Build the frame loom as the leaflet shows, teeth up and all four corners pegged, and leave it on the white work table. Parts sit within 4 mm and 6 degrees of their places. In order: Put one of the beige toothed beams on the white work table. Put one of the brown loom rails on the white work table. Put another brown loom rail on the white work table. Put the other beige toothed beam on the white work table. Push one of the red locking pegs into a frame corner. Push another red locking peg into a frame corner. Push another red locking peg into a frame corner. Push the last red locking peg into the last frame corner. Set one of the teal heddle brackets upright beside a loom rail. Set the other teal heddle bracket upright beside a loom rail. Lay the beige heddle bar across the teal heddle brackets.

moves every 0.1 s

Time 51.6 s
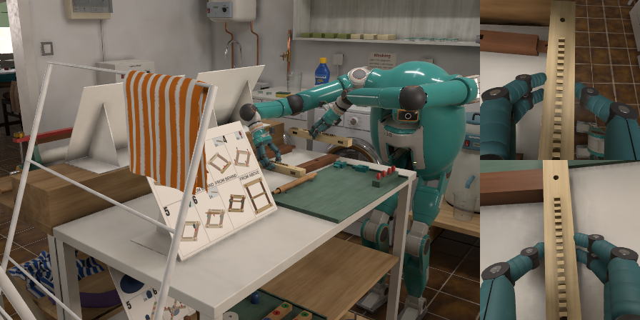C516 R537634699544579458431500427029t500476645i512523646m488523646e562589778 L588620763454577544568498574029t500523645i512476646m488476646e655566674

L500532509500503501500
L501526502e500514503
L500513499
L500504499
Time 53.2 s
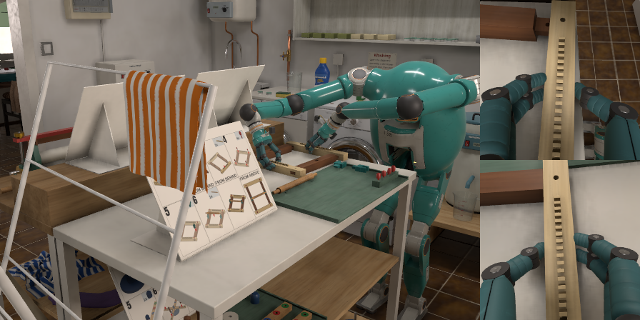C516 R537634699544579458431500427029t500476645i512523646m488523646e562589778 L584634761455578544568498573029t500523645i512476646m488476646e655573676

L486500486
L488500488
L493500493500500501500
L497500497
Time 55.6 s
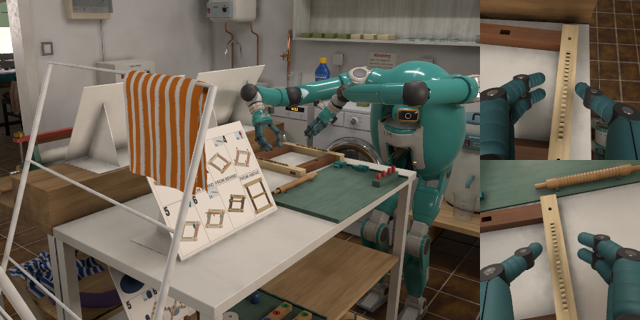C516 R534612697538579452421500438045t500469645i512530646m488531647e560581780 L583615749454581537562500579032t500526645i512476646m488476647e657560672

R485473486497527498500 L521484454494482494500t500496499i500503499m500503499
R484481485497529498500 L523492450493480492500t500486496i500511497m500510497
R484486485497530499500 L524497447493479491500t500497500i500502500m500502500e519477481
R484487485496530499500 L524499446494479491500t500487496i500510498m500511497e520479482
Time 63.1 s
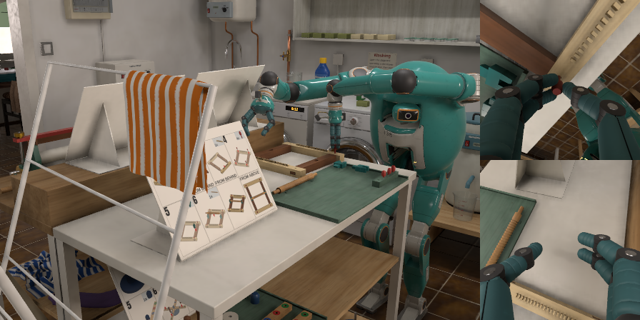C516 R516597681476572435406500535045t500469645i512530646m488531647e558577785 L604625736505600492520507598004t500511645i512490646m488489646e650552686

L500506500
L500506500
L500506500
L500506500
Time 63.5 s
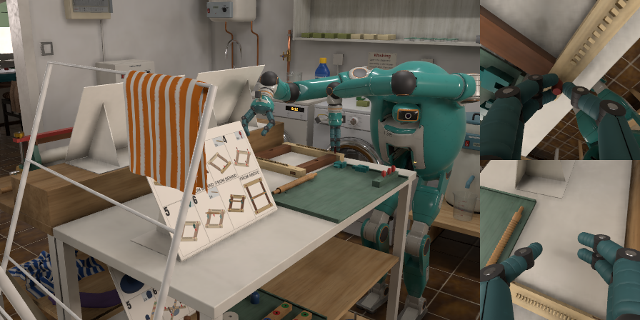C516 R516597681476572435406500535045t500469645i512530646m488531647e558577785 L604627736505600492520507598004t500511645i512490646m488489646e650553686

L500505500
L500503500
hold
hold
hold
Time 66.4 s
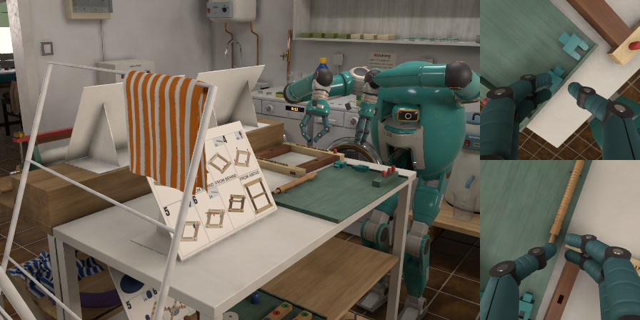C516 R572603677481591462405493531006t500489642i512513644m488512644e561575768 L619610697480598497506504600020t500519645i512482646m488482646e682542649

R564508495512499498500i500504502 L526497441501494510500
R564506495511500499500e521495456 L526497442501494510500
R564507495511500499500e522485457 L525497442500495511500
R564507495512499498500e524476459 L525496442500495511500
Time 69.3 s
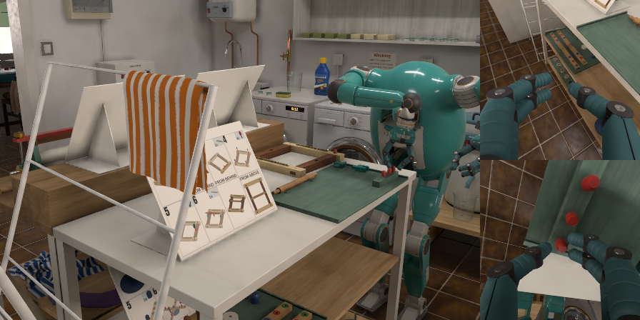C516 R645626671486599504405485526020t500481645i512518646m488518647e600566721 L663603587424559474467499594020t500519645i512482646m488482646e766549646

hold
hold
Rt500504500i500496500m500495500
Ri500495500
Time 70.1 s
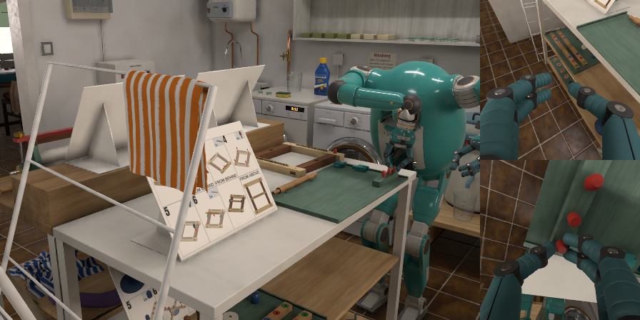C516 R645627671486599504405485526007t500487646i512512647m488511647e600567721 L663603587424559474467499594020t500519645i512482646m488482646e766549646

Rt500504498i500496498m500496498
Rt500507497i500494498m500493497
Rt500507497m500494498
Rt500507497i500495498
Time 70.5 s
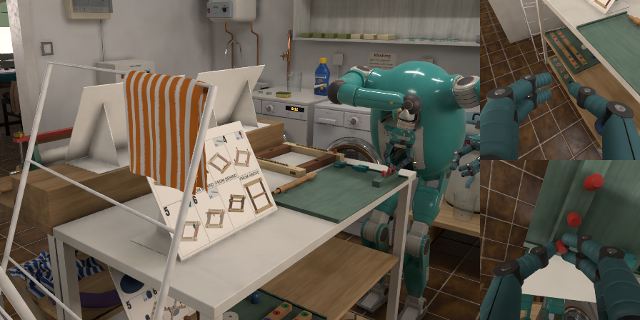C516 R645627671486599504405485526004t500488645i512511646m488509646e600567721 L663603587424559474467499594020t500519645i512482646m488482646e766549646

Ri500494498
hold
hold
R500487500
R498473500
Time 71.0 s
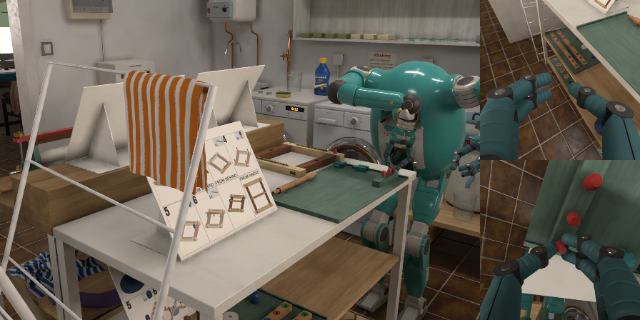C516 R645625671486599504405485526004t500488644i512510646m488509646e600566721 L663603587424559474467499594020t500519645i512482646m488482646e766549646

R492463501500498500500
R483461503500496500500
R467468505500494500500
R452480505500491500500
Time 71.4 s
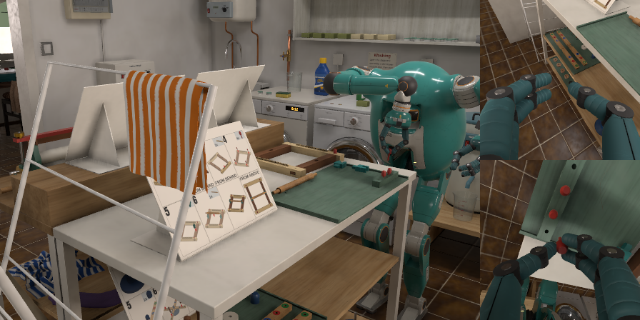C516 R637610672486599503403486521004t500488644i512510646m488509646e594558725 L663603587424559474467499594020t500519645i512482646m488482646e766549646

R443490507501489500500e465493526
R440496507501488500500e466496528
R439499507501488500500e468499530
R439501507500488501500e471500530
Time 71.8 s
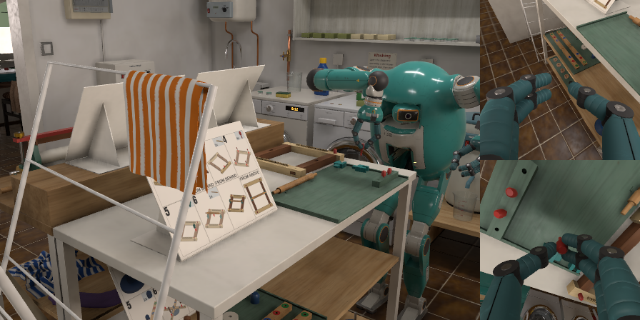C516 R612607675486599501401486504004t500488644i512510646m488509646e580556737 L663603587424559474467499594020t500519645i512482646m488482646e766549646

R439500508500488501500
R439501508500488501500
R438499507500488501500
R439500507500488500500
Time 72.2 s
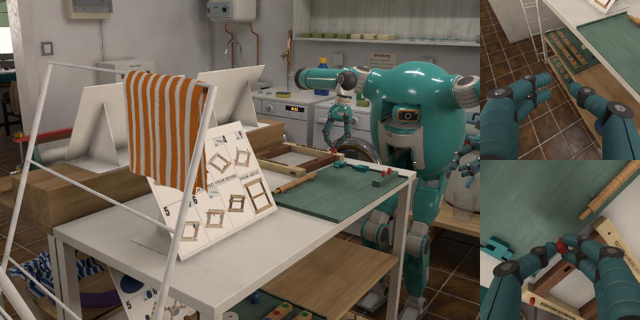C516 R586607679485599498402485486004t500488644i512510646m488509646e570557750 L663603587424559474467499594020t500519645i512482646m488482646e766549646

R440503507500489500500
R443507507500489501500
R451514506500490501500e492504515
R460521505500492501500
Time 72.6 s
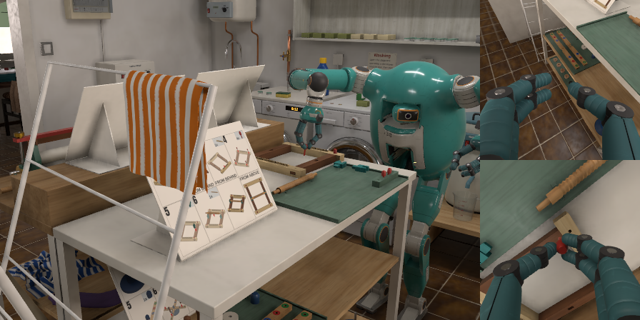C516 R562610682486599496405486471004t500488644i512510646m488509646e565558758 L663603587424559474467499594020t500519645i512482646m488482646e766549646

R476523503500495501500
R490521501
R498513500500499500500
hold
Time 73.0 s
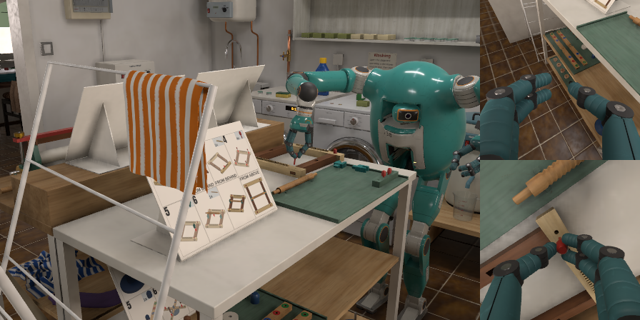C516 R555619683486599496407485466004t500488644i512510646m488509646e564562760 L663603587424559474467499594020t500519645i512482646m488482646e766549646

hold
hold
R501501499499500498500
R501502498497500495500
R501503497497500493500
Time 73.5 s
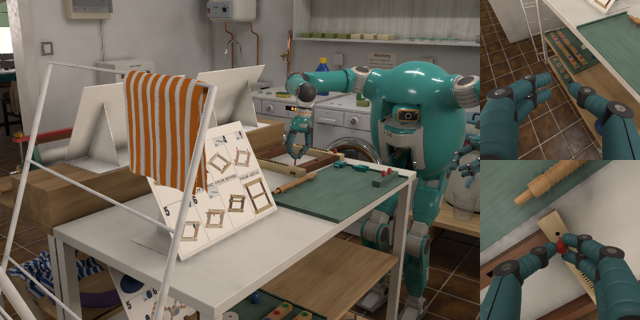C516 R556619682489599494407488466004t500488644i512510646m488509646e564563761 L663603587424559474467499594020t500519645i512482646m488482646e766549646

R501504498498500495500
R501505500
R500506501
R500506501
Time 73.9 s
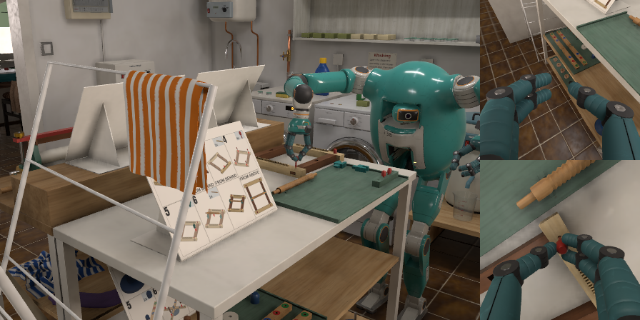C516 R556621682494599492406491467004t500488644i512510646m488509646e563565761 L663603587424559474467499594020t500519645i512482646m488482646e766549646

R500506500
R500505500
R500506500i500493497m500497499
R500506500
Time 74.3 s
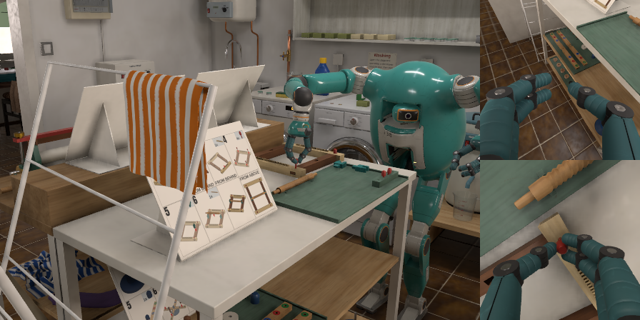C516 R556624682494599492406491467004t500488644i512510646m488509646e563566761 L663603587424559474467499594020t500519645i512482646m488482646e766549646

R500506500
R500506500
R500506500
R500505500
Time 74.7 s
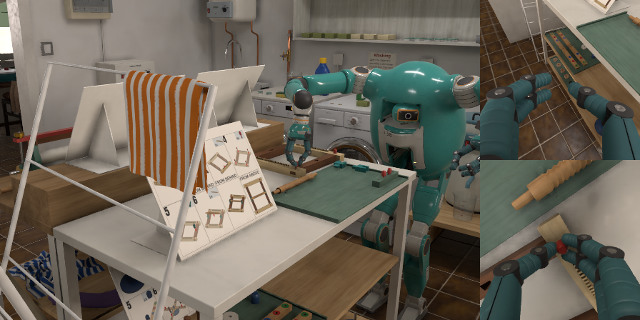C516 R556626682494599492406491467004t500488644i512510646m488509646e563567761 L663603587424559474467499594020t500519645i512482646m488482646e766549646

R500503500
hold
hold
Rt500505498i500495498m500498499
Rt500501500i500499500m500499500
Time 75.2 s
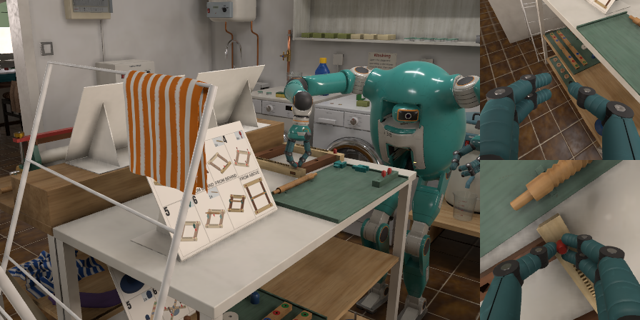C516 R556627682494599492406491467004t500488644i512510646m488509646e563568761 L663603587424559474467499594020t500519645i512482646m488482646e766549646

Rt500499500i500501500m500501500
Rt500498500i500502500m500502500
Rt500497500i500503500m500504500
Rt500495500i500505500m500506500
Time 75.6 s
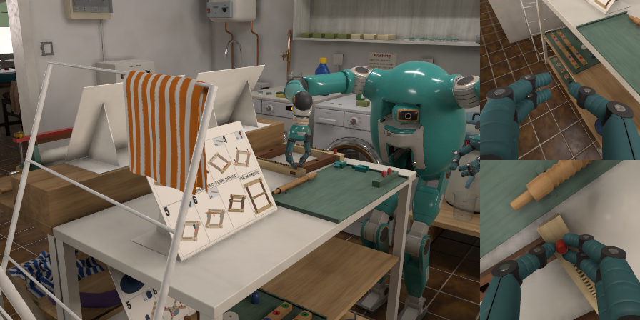C516 R556627682494599492406491467009t500486645i512513646m488511646e563568761 L663603587424559474467499594020t500519645i512482646m488482646e766549646

Rt500494500i500506500m500508500
Rt500496500m500506500
hold
hold
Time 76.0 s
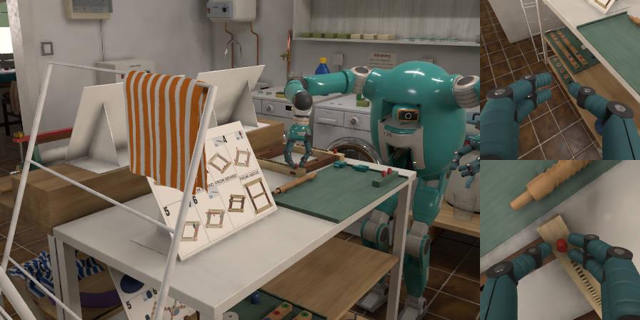C516 R556627682494599492406491467021t500481645i512518646m488518646e563568761 L663603587424559474467499594020t500519645i512482646m488482646e766549646

hold
hold
R500488500
R502475499
R513466495500503500500e502481495
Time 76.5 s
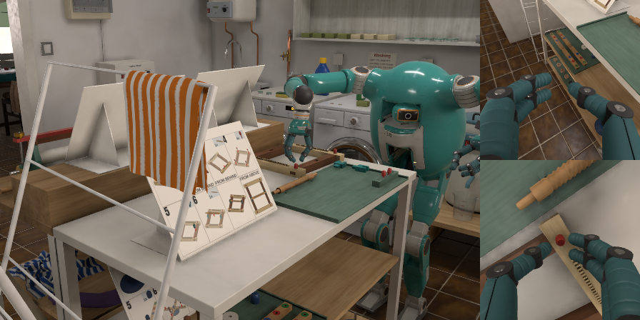C516 R557620682494599492406491467021t500481645i512519646m488519646e563565761 L663603587424559474467499594020t500519645i512482646m488482646e766549646

R526467491500506500500e505481489
R540475487501509501500e509486482
R549486484501511501500e513492476
R554495482502513501500e517496471
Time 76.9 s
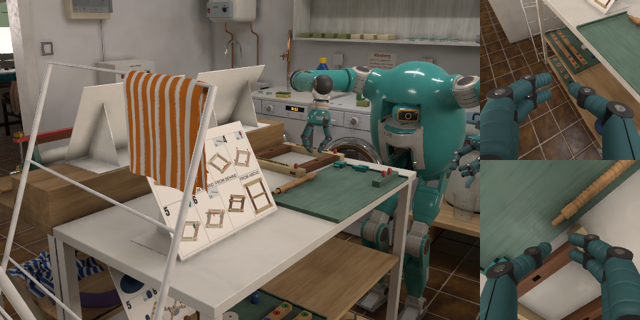C516 R574611676491599494402490481021t500481645i512519646m488519646e567559754 L663603587424559474467499594020t500519645i512482646m488482646e766549646

R556497481501513502500
R558500481502513502500
R557499481501513501500
R557500481501513501500
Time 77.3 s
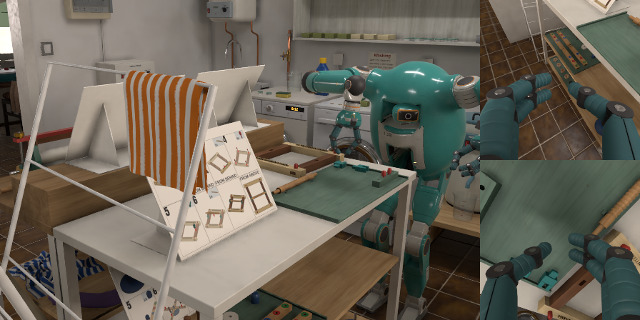C516 R599611667488599498401488500021t500481645i512519646m488519646e577559739 L663603587424559474467499594020t500519645i512482646m488482646e766549646

R556501481501513501500e536497466
R556502482502513501500e540496467
R554504482501513500500
R549510484501512500500
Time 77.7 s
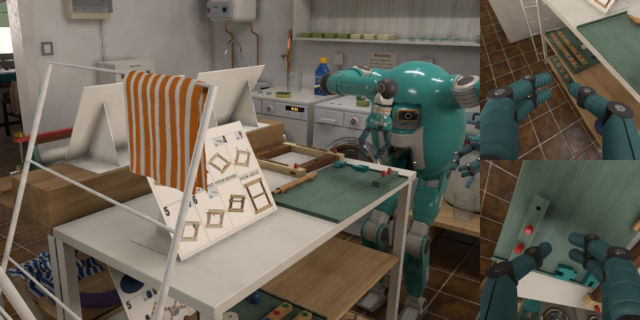C516 R622612659487599503403487519021t500481645i512519646m488519646e594558725 L663603587424559474467499594020t500519645i512482646m488482646e766549646

R540514486501509501500
R525518491500506501500
R512518496500503500500
R503512499
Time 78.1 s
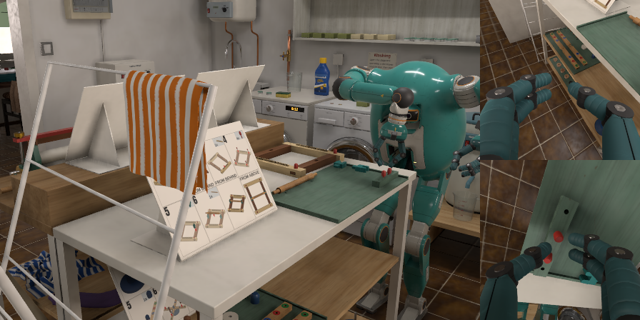C516 R632619656486599506405485526021t500481645i512519646m488519646e605562719 L663603587424559474467499594020t500519645i512482646m488482646e766549646

hold
R500500500
hold
R500501500
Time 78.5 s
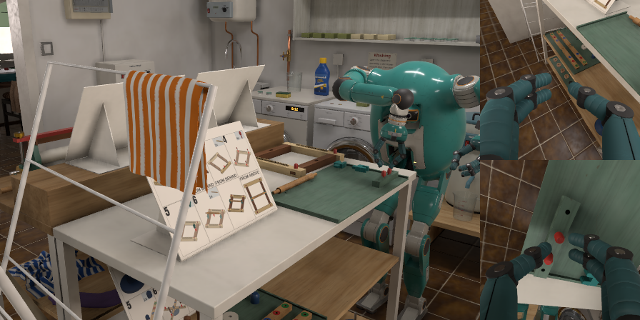C516 R632620656486599506405485526021t500481645i512519646m488519646e605563719 L663603587424559474467499594020t500519645i512482646m488482646e766549646

R500509500498500499500
R500516500497500499500
R499518501
R500514500
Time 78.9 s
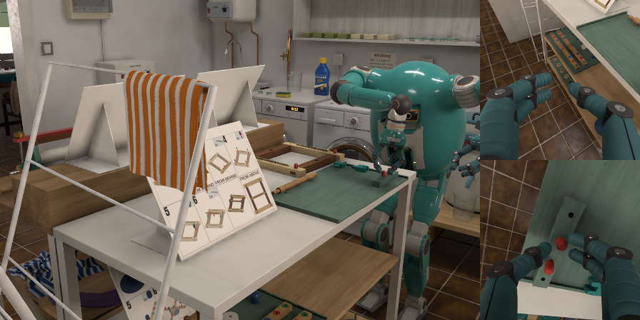C516 R632626656487599503404487526021t500481645i512519646m488519646e603566720 L663603587424559474467499594020t500519645i512482646m488482646e766549646

R501508500
hold
R500500500
Rt500503500i500496500m500497500
Rt500504500m500496500
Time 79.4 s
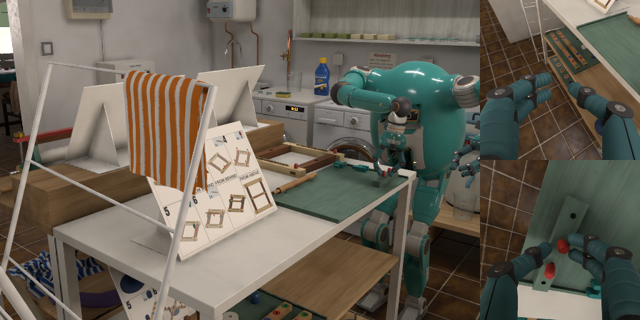C516 R632627656487599503404487526018t500482645i512517646m488517646e603567720 L663603587424559474467499594020t500519645i512482646m488482646e766549646

Ri500495500m500496500
Rt500504500i500495500m500496500
Rt500504500i500495500m500496500
Ri500496500m500496500
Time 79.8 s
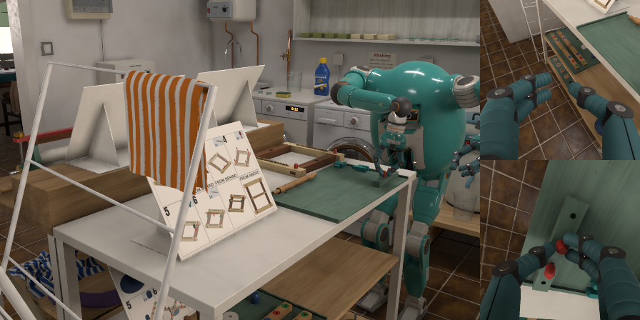C516 R632627656487599503404487526008t500487645i512512647m488513646e603567720 L663603587424559474467499594020t500519645i512482646m488482646e766549646

Rt500499500i500499500m500499500
Rt500503499i500498499m500498499
Rt500506497i500496498m500496498
Rt500508497i500495498m500495498
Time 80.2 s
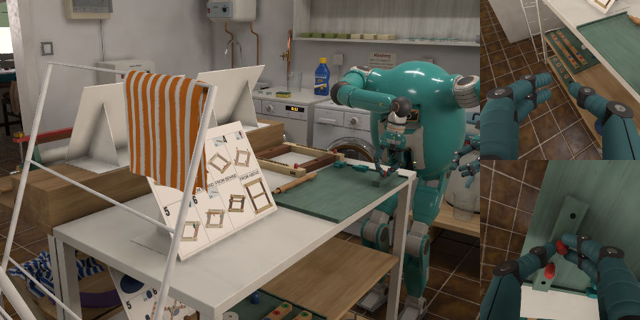C516 R632627656487599503404487526005t500488644i512510646m488511646e603567720 L663603587424559474467499594020t500519645i512482646m488482646e766549646

Ri500495498
Ri500494498m500495498
hold
hold
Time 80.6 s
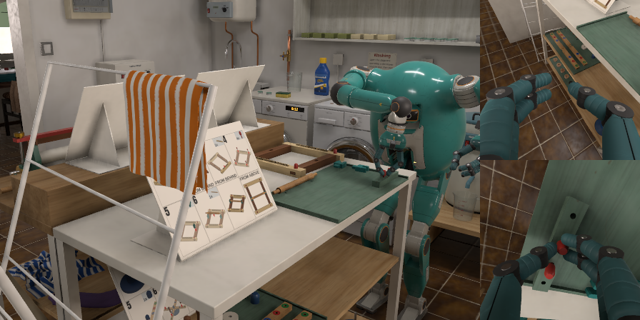C516 R632627656487599503404487526004t500489644i512510646m488511646e603567720 L663603587424559474467499594020t500519645i512482646m488482646e766549646

R500486500e499489500
R498472501500499500500e497481501
R492462504500497500500 L500499500
R483461509500495500500
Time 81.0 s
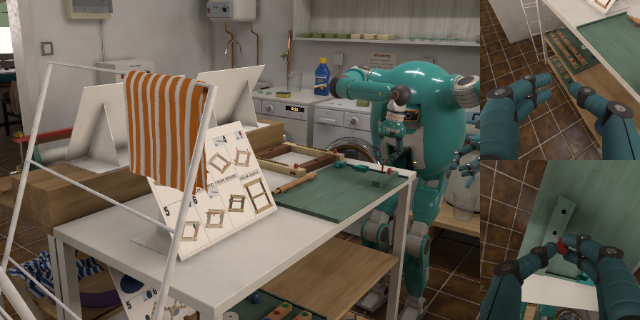C516 R630615657487599502404487523004t500489644i512509646m488511645e601561721 L663603587424559474467499594020t500519645i512482646m488482646e766549646

R468469517500491500500
R455481524501486500500
R447491528501484500500
R446496529501483500500e456497539
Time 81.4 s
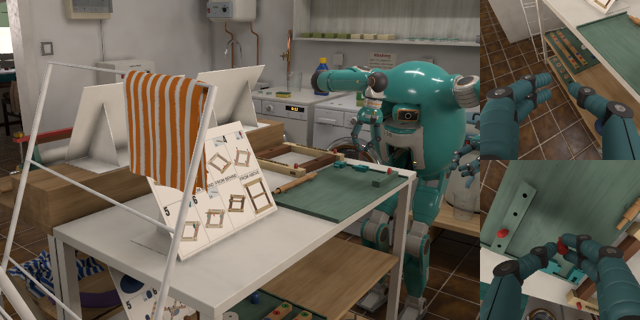C516 R610607668487599499401487503004t500489644i512509646m488511645e585557731 L663603587424559474467499594020t500519645i512482646m488482646e766549646

R445500530501483500500e459497542
R445500530501483500500
R444500530501483500500
R443500530500482500500
